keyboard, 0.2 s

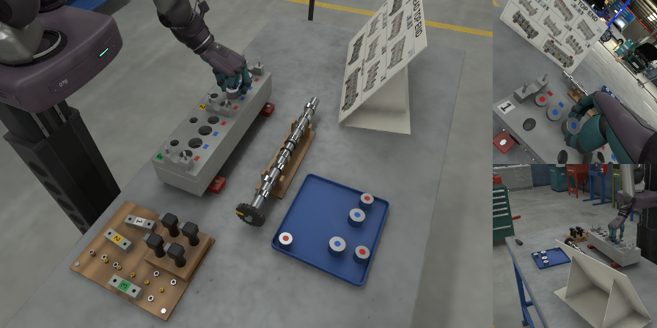R -65 583 755, 0 100 0, 97 0 -26, 27, tips 15 24 124, 24 65 125, 6 66 126, -11 43 56, -22 42 50. Base. Camera 1568, -4 76 65, 100 5 0

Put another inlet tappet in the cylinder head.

> f4 x15
